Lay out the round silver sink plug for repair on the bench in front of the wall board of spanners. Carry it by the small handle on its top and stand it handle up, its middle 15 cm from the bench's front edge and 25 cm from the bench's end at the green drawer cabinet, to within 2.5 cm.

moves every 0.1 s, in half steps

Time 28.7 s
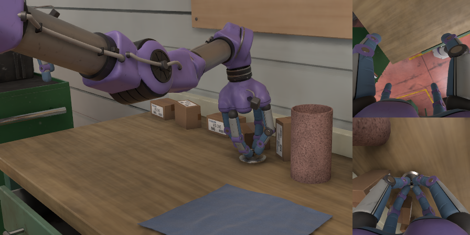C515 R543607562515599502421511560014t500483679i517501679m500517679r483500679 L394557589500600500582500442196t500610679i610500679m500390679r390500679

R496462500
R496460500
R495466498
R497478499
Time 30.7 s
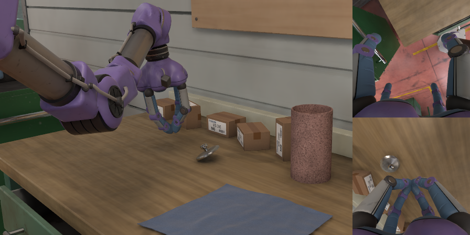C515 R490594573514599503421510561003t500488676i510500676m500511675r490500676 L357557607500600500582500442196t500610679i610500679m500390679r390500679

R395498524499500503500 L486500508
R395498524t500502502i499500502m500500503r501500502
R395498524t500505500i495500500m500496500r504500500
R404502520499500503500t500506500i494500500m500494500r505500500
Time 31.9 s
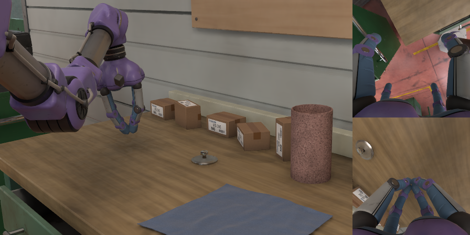C515 R466594579512599502421508561011t500484681i513500680m500515680r486500679 L356557608500600500582500442196t500610679i610500679m500390679r390500679

R551494486500504504500t500473499i527500501m500523499r472500501
R570492480500504504500t500480498i523500499m500521498r477500499
R584490476501504506500m500510498r488500499
R591488473499506507500
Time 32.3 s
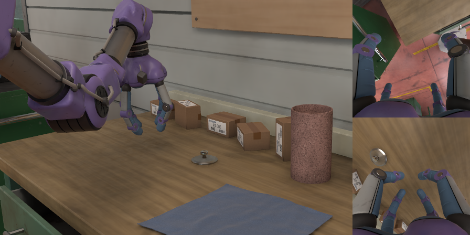C515 R481592574508600502423505563058t500461679i539500679m500538679r461500679 L356557608500600500582500442196t500610679i610500679m500390679r390500679

R597488472499506507500
R597488472499506507500
R597488472499506507500
R589488474501506506500
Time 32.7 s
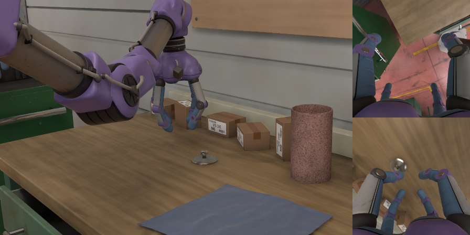C515 R501589568503600500425502566059t500460679i540500679m500539679r460500679 L356557608500600500582500442196t500610679i610500679m500390679r390500679

R577490477500504504500
R562492482500504504500
R543494488
R525496493
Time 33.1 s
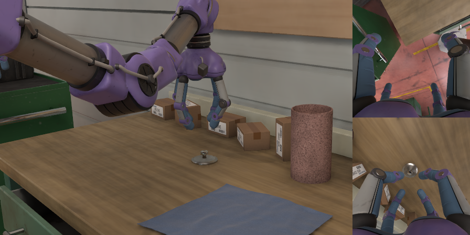C515 R512588565500600500427500568059t500460679i540500679m500539679r460500679 L356557608500600500582500442196t500610679i610500679m500390679r390500679

hold
R502500499
R500500500
hold
hold
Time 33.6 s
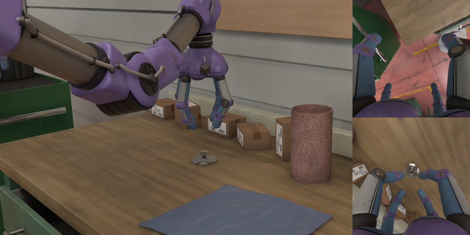C515 R513588565500600500427500568059t500460679i540500679m500539679r460500679 L356557608500600500582500442196t500610679i610500679m500390679r390500679

hold
R500510500t500505500i495500500m500495500r505500500
R500522500
R499538498t500505500i495500500m500495500r506500500
R499548498500502500500t500505500i495500500m500495500r506500500
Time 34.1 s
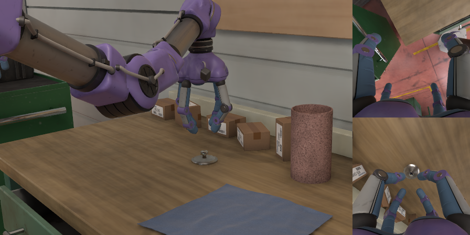C515 R513592565500600500427500568050t500465679i536500679m500535679r465500679 L356557608500600500582500442196t500610679i610500679m500390679r390500679

R499556498t500502499i497500499m500498499r503500499
R502556499t500506498i491500497m500491497r509500497
R502548499500500500500t500502500i496500499m500497499r504500499
R500538500t500506498i491500497m500491497r509500497
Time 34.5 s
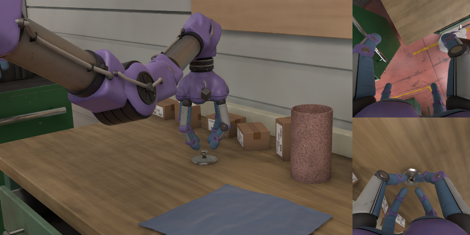C515 R513603564500600500427500569038t500471678i529500677m500528677r472500677 L356557608500600500582500442196t500610679i610500679m500390679r390500679

R500526500t500498501i503500501m500503501r497500501
R500518500t500498501i503500502m500504502r496500502
R500510500
R500506500
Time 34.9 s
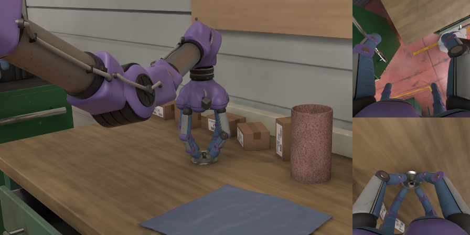C515 R513608564500600500427500569041t500470679i530500679m500530678r470500679 L356557608500600500582500442196t500610679i610500679m500390679r390500679

R500504500
hold
hold
Rt500504500i495500500m500495500r505500500
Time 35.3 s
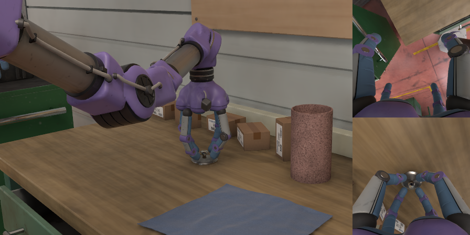C515 R513608564500600500427500569041t500470679i530500679m500531679r470500679 L356557608500600500582500442196t500610679i610500679m500390679r390500679

hold
Rt500505500i495500500m500495500r506500500
Rt500505500i494500500m500495500r506500500
Rt500504500i494500500m500495500r506500500
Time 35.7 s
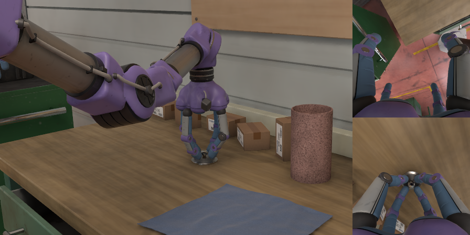C515 R513608564500600500427500569028t500476679i524500679m500524679r477500679 L356557608500600500582500442196t500610679i610500679m500390679r390500679

Rt500505500i494500500m500495500r506500500
Rt500505500i494500499m500495499r506500499
Rt500505500i494500499m500495500r506500499
Rt500505500i499500499m500495500r501500499
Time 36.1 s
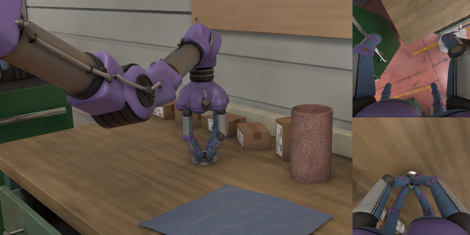C515 R513608564500600500427500569018t500482679i519500680m500520679r482500680 L356557608500600500582500442196t500610679i610500679m500390679r390500679

Rt500501500i498500499m500499500r502500499
Rt500505497i491500495m500492495r510500495
Rt500509494i483500491m500485491r517500491
R500498500t500512492i479500488m500481488r520500488
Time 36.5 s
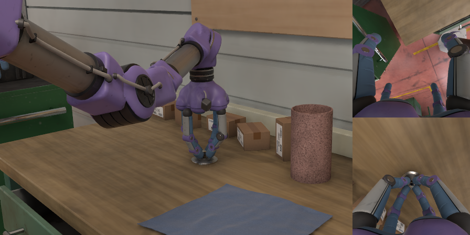C515 R513608564500600500427500569015t500483678i518501679m500518678r483500679 L356557608500600500582500442196t500610679i610500679m500390679r390500679

R500490500m500482489
R500478500i481499489
R500466500t500511494r519501489
R500460500
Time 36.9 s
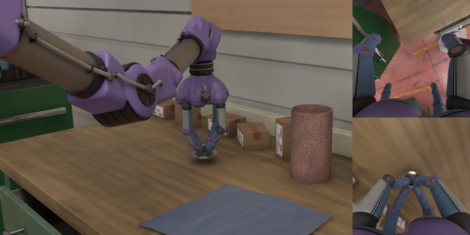C515 R513603564500600500427500569015t500483678i517500679m500518678r484500678 L356557608500600500582500442196t500610679i610500679m500390679r390500679

R501462502
R500472500
R500486500
R500496500
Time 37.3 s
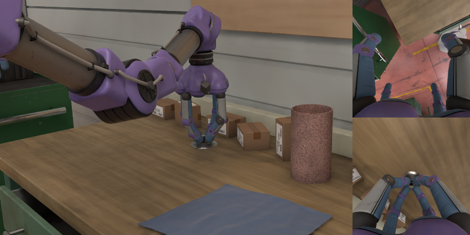C515 R513598564500600500427500569015t500483678i517500679m500518678r484500678 L356557608500600500582500442196t500610679i610500679m500390679r390500679

hold
hold
R486498504
R468496507
R441492515
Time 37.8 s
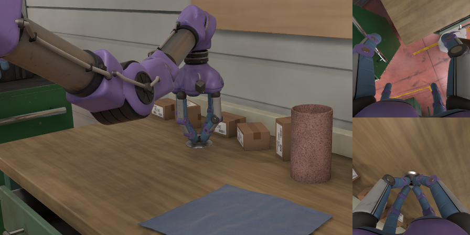C515 R509597566500600500427500569015t500483678i517500679m500518678r484500678 L356557608500600500582500442196t500610679i610500679m500390679r390500679

R420490522
R403490528
R395490529
R390492529
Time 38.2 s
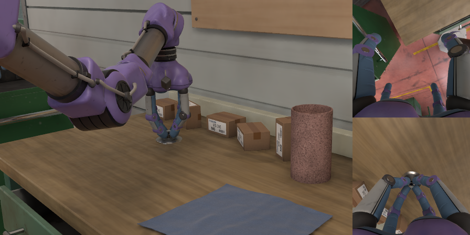C515 R488595571500600500427500569015t500483678i517500679m500518678r484500678 L356557608500600500582500442196t500610679i610500679m500390679r390500679

R388492530
R388494530
R388496530
R388498530499500503500
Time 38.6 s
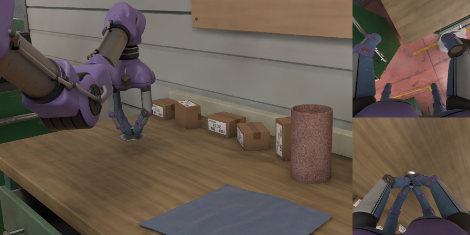C515 R465594577500600500427500569015t500483678i517500679m500518678r484500678 L356557608500600500582500442196t500610679i610500679m500390679r390500679

R389500531
R391504531
R390508529
R390514529
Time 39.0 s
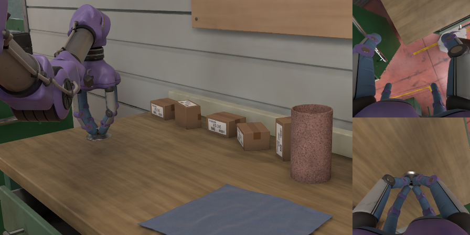C515 R442595584499600499428500569015t500483678i517500679m500518678r484500678 L356557608500600500582500442196t500610679i610500679m500390679r390500679

R394522527
R407534526
R426544520m499483490r518502490
R455544511
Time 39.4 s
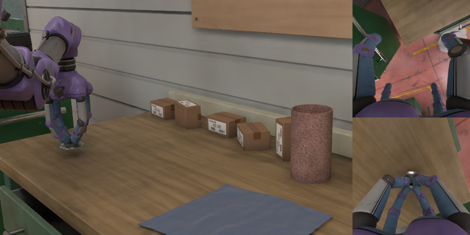C515 R423603589500600499427501569015t500483678i517500678m500518678r483500678 L356557608500600500582500442196t500610679i610500679m500390679r390500679

R478536505
R495526502
R500516500
R502508499
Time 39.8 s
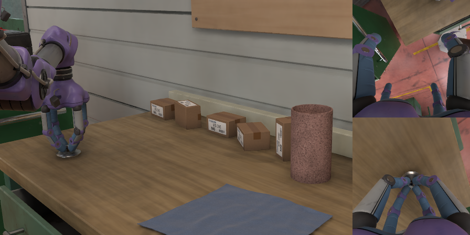C515 R422608589499600499427500569015t500483678i517500678m500518678r483500678 L356557608500600500582500442196t500610679i610500679m500390679r390500679

R500504500
hold
hold
hold
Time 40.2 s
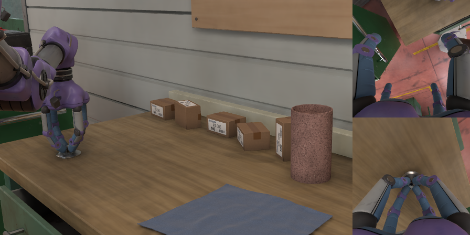C515 R422608589499600500427500569015t500483678i517500678m500518678r483500678 L356557608500600500582500442196t500610679i610500679m500390679r390500679

Rt500506497i490499495m500491495r510501495
R500498500t500501500i499500500m500499500r501500500
R500496500t500498500i502500500m500502500r498500500
R500496500t500500499i500500499m500500499r500500499
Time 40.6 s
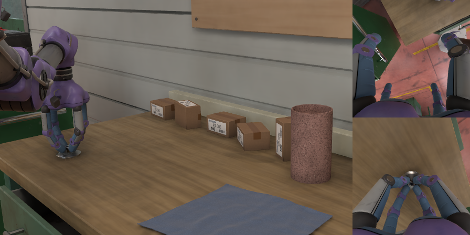C515 R422608589499600500427500569019t500481678i519500679m500520679r481500679 L356557608500600500582500442196t500610679i610500679m500390679r390500679

R500494500t500498499i502500499m500502499r498500499
R500492500t500500499i500500499m500500499r500500499
R500488500t500487500i514500500m500513500r485500500
R500480500t500480501i520500500m500519501r479500500
